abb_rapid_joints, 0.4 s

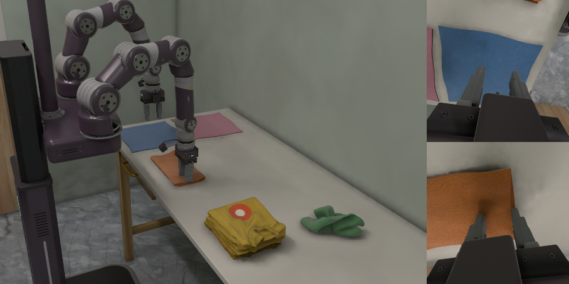R joints -14 50 26 100 0 3 13, 387 -108 805, 0 0 -100, 2 -100 0, 44. L joints 11 18 46 94 0 22 -100, 393 252 917, -1 0 -100, -100 -2 1, 44. Torso joints 770. Base. Camera -237 -1480 1648, 43 80 -42, 89 -46 3
T_ROB_R: MoveAbsJ [-13.8,50.4,26.1,100.1,-0.2,3.2,12.8], vmax, fine, tool0;
T_ROB_R: g_MoveTo 44.4;
T_ROB_L: MoveAbsJ [10.7,18.4,46.2,94.1,0.1,21.6,-99.6], vmax, fine, tool0;
T_ROB_L: g_MoveTo 44.3;
Set_torso [769.7];
Set_base [0.0,0.0,0.0];

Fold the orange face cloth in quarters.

T_ROB_R: MoveAbsJ [-13.8,52.2,26.3,98.6,0.1,2.7,12.5], vmax, fine, tool0;
T_ROB_L: MoveAbsJ [13.8,18.3,45.5,93.9,-0.3,22.6,-102.3], vmax, fine, tool0;
Set_base [0.0,0.1,0.0];
